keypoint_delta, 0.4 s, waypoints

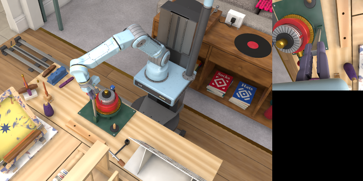R -186 1174 911, 27 95 -17, -57 1 -82, 9. Base. Camera 1423, 3 77 63, 100 -4 0

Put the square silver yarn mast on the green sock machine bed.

R501510501494500492503500505 B500499500
